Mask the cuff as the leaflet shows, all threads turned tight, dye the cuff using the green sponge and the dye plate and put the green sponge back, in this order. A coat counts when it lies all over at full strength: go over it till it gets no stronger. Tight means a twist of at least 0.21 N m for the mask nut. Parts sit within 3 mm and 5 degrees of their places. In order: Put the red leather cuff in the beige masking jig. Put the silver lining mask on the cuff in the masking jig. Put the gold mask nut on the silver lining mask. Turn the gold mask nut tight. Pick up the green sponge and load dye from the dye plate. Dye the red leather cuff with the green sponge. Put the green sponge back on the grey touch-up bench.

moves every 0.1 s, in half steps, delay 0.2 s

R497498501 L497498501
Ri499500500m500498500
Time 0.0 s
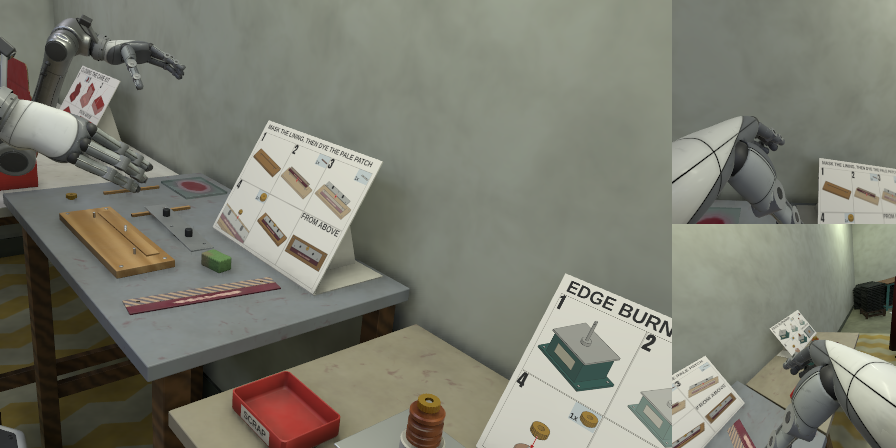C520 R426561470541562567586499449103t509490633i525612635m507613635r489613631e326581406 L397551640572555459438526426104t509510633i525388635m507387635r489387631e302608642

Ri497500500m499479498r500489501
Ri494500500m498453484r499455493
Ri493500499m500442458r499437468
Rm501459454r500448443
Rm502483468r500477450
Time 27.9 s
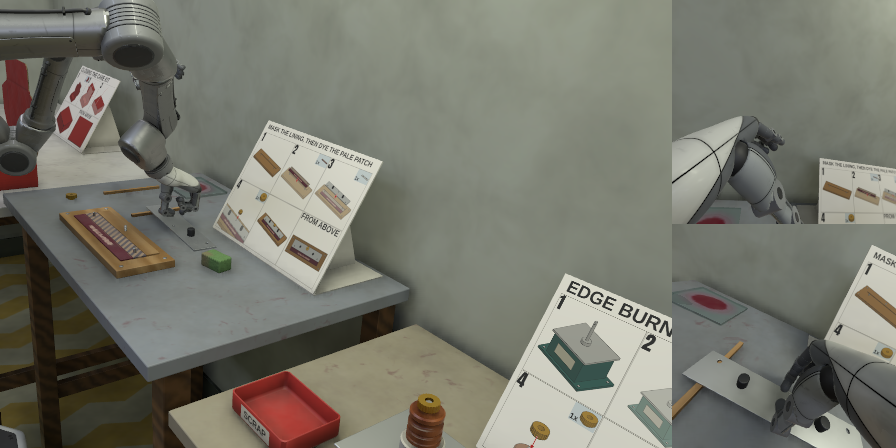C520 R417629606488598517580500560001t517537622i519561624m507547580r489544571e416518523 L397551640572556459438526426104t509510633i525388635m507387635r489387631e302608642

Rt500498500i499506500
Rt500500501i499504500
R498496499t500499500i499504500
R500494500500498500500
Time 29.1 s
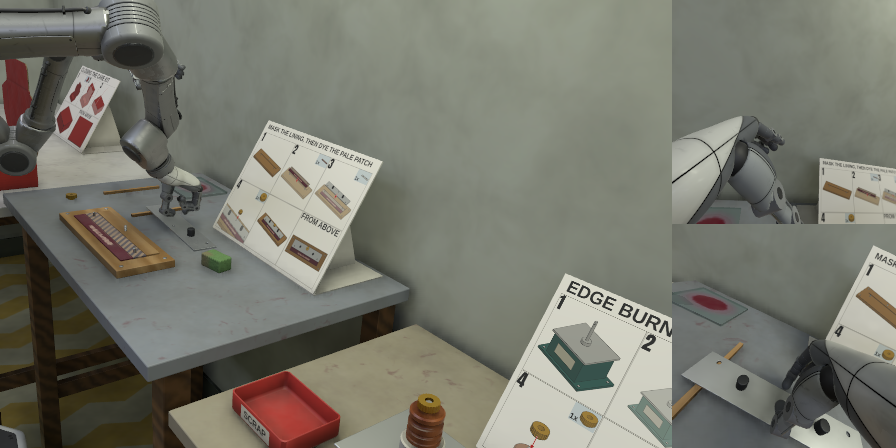C520 R417629606487598516580500560010t517532623i518570624m507547580r489544571e416517523 L397551640572556459438526426104t509510633i525388635m507387635r489387631e302608642

hold
hold
hold
Ri500499500
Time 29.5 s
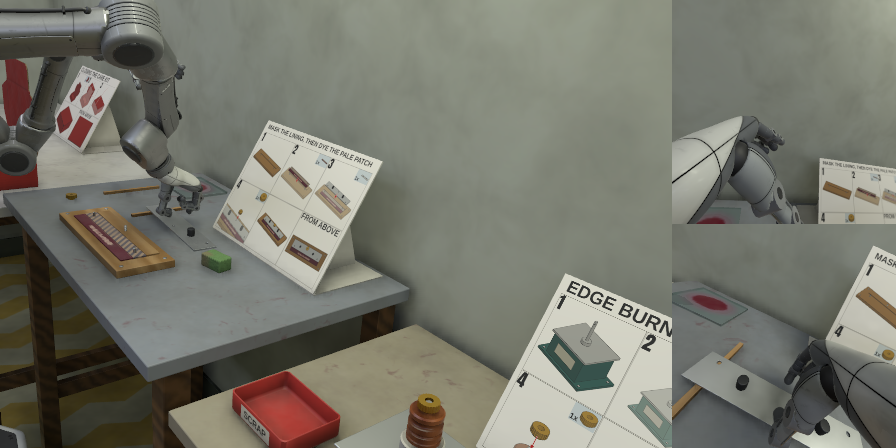C520 R417629606487598516580500560022t515524623i517578624m507547580r489544571e416517523 L397551640572556459438526426104t509510633i525388635m507387635r489387631e302608642

Rt500497499i500502499
Rt499496499i499503499
hold
Ri500502500
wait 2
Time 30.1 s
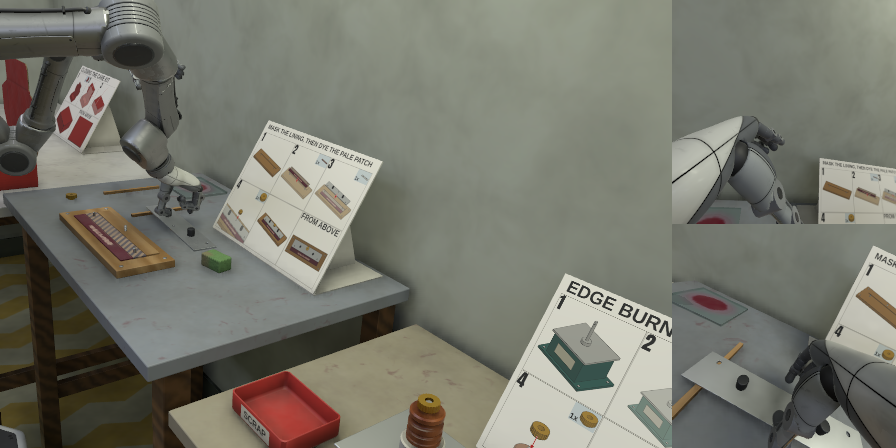C520 R417629606487598516580500560028t515520622i517581623m507547580r489544571e416517523 L397551640572556459438526426104t509510633i525388635m507387635r489387631e302608642

R498500499
R500510500501498498500t499496503i499504503
R500520500t498492507i499507507
R501524498t498491507i500506507
R501522498t499495504i501505504
R498518499i500502502
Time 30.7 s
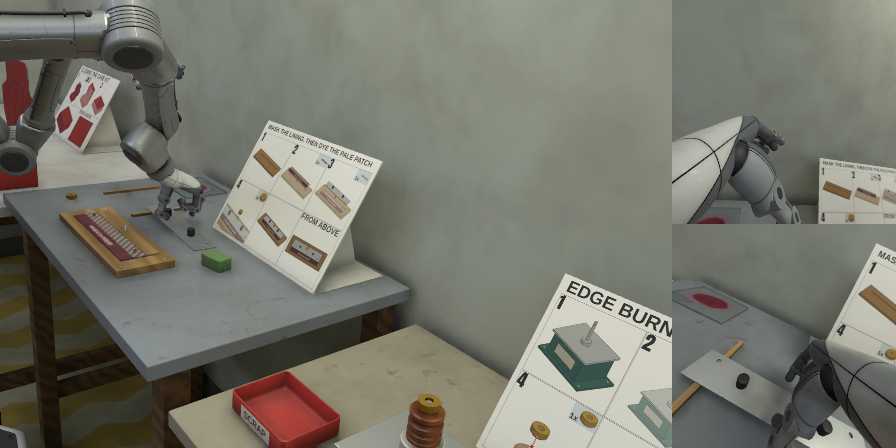C520 R417631607488598516579500561034t514516625i516586627m507547580r489544571e416520523 L397551640572556459438526426104t509510633i525388635m507387635r489387631e302608642

R498514499t500498501
Rt500501500
hold
Rt500500501
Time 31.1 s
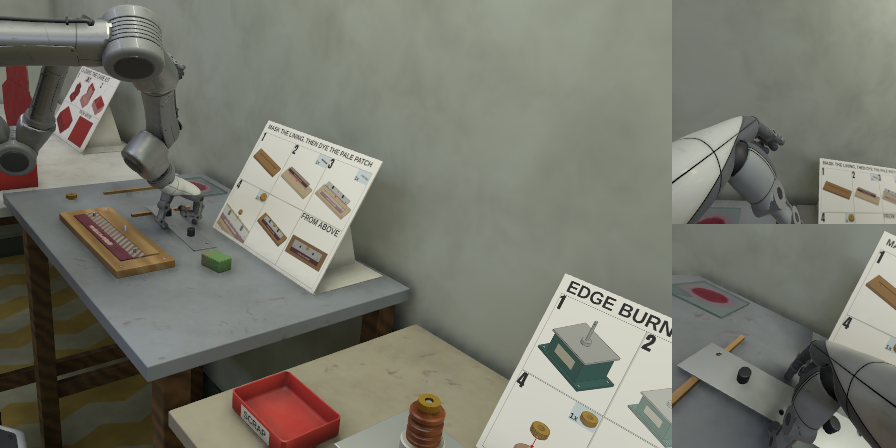C520 R418635607488598516579500561041t513511629i516590632m507547580r489544571e416523524 L397551640572555459438526426104t509510633i525388635m507387635r489387631e302608642

Rt500501500i500499498
R499506497i500495495
Rt500499500
Ri500496495
Ri501496496
Ri501496497
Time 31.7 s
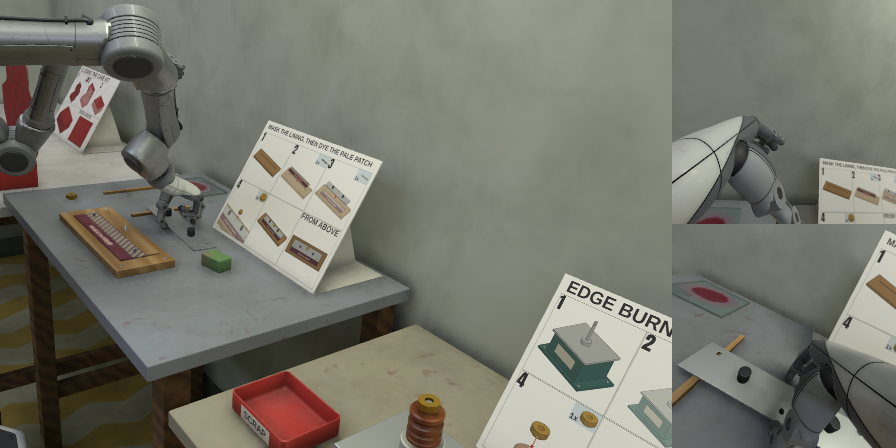C520 R417635607487598516579500561038t513512629i516586627m507547580r489544571e416523524 L397551640572555459438526426104t509510633i525388635m507387635r489387631e302608642

Rt500500501i501495499
Ri500495500
Ri500495500
Ri500495500
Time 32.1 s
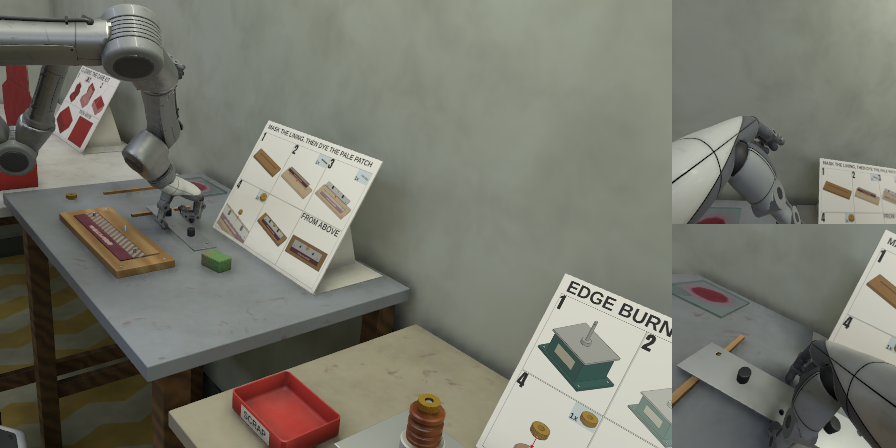C520 R418635607487598516579500561036t513511629i517580623m507547580r489544571e416523524 L397551640572555459438526426104t509510633i525388635m507387635r489387631e302608642

Rt501508497i501496499
R497506497t502521495i502487496m500500497r500500497
Rt503531491i504479491
Rt503532492i504476489m500500496r500500497
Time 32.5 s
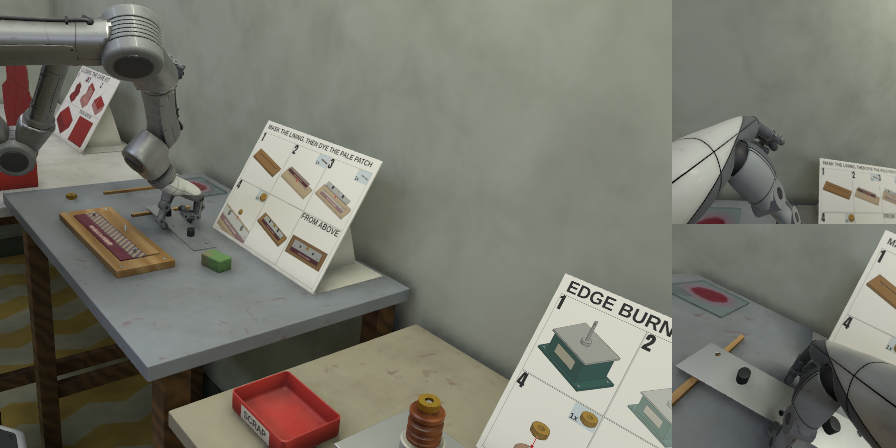C520 R418635607488598516579500561033t513513628i517577624m507547580r489544571e416523524 L397551640572555459438526426104t509510633i525388635m507387635r489387631e302608642

Rt502530492i504474488m500500497r500500497
Rt502527493i504475489m500500497r500500497
Rt502528493i505475489m500500497r500500497
R498506499t502528493m500500497r500501497
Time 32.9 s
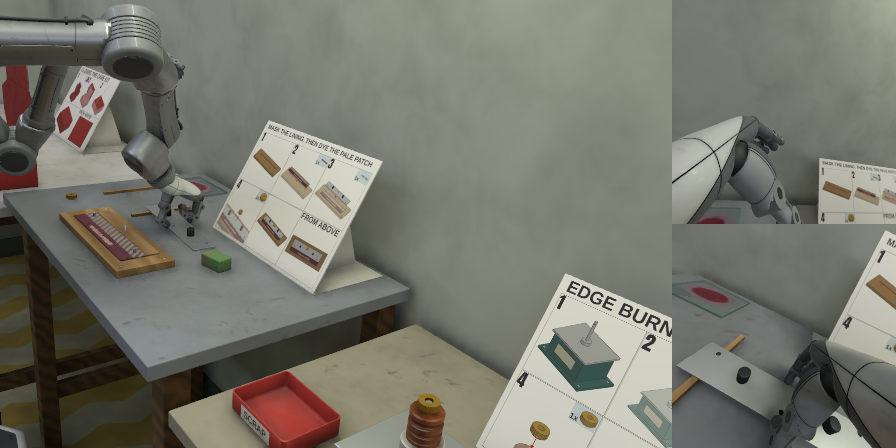C520 R418635607488598516579500561029t514516625i517577624m507547576r489544567e416523524 L397551640572555459438526426104t509510633i525388635m507387635r489387631e302608642

Rt502528494m500500497r500501497
R496508499t502528494m500500497r500501497
R496510499t502528494m500500497
R496512499t502528494m500500497r500501498
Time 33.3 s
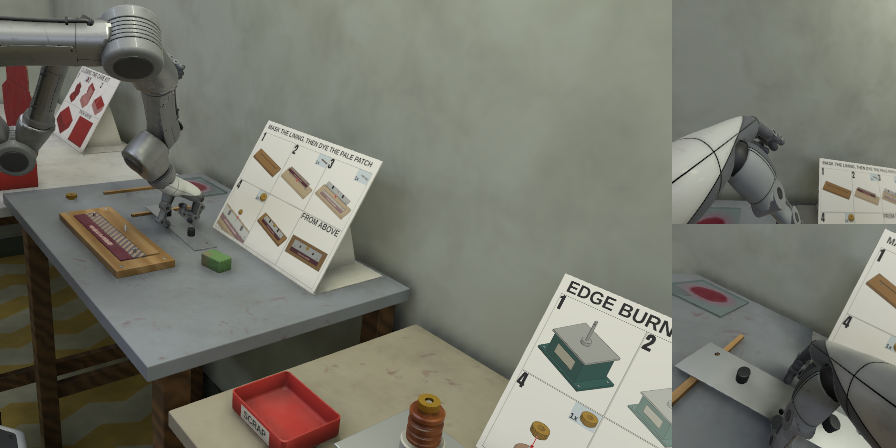C520 R418635607488598516580500560029t514517625i518578624m507548571r489545562e416523524 L397551640572555459438526426104t509510633i525388635m507387635r489387631e302608642

Rt502528494m500501498
Rt502528494m500501498r500501499
Rt502528494r500501499
R496510499t502528494
R496508499t502528494
R496506499t502528494
Rt502528494
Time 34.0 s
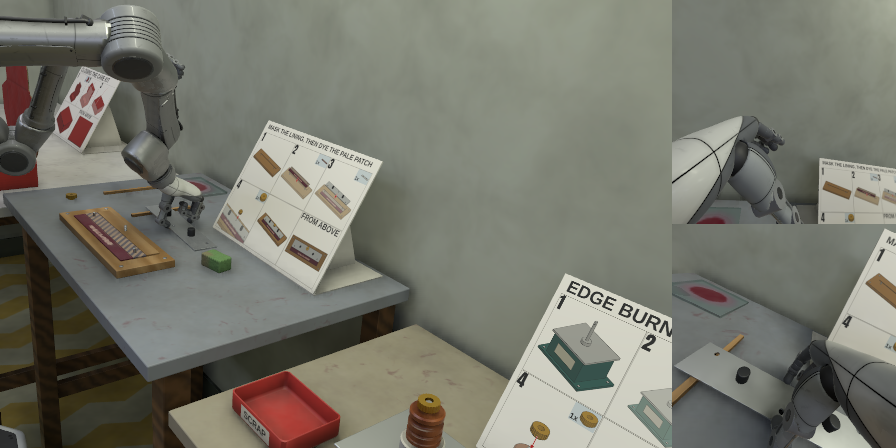C520 R418635607488598516580500560030t514516624i518578624m507549568r489546560e416523524 L397551640572555459438526426104t509510633i525388635m507387635r489387631e302608642

R496504499t502528494
Rt502528494
Rt502528494
R496502499t502528494
Rt503528494
Rt503527494
R496500499t503527494
R496498499t503527494
R498496499t503527494i503474488
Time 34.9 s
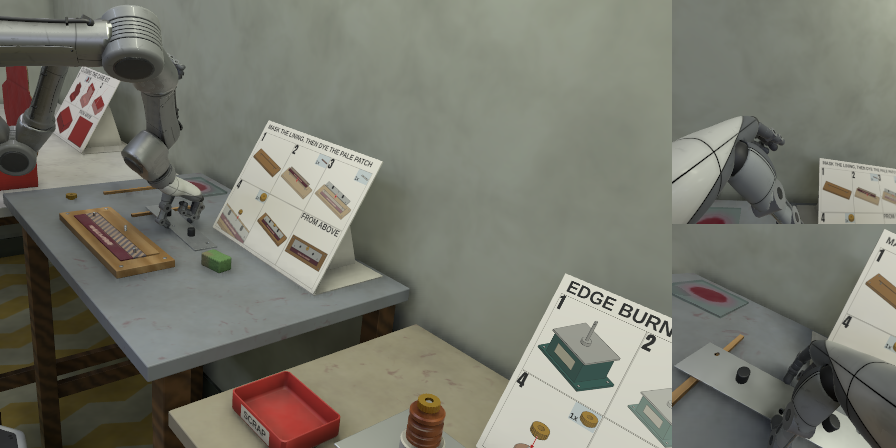C520 R418635607488598516580500560030t514517625i518578624m507549567r489547560e416523524 L397551640572556459438526426104t509510633i525388635m507387635r489387631e302608642

R498494499t503527494
R498492499t503528493
R498488499500500500500t503528493
R499482497t503528493
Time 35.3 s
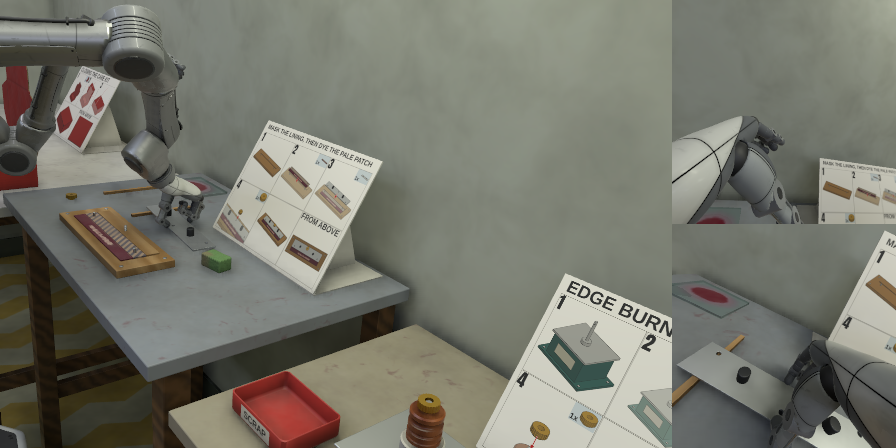C520 R418635607488598516579500561030t514516625i517577624m507549567r489547560e416523524 L397551640572556459438526426104t509510633i525388635m507387635r489387631e302608642

R499478497t503528493
R497472497t503528493
R498470499t503528493
R498476499t503528493
